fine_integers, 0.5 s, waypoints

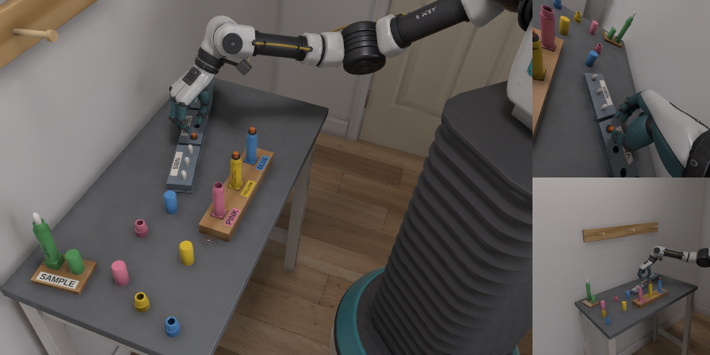R 556 -477 71, 0 0 -100, 97 26 0, 24, tips 15 28 124, 24 66 125, 6 66 125, -10 40 66, -22 40 60. Base. Camera 817 430 833, -32 -63 -71, -91 41 5
55626,-47669,7080,-19091,-24921,-32,2378,1464,2766,12403,2367,6640,12513,615,6647,12523,-1003,4042,6623,-2180,3950,5959,0,0,0

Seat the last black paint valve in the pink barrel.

55652,-47958,4014,-19085,-24985,83,2382,1496,2715,12448,2365,6714,12520,617,6641,12526,-1004,4045,6638,-2161,3950,5961,0,5,0
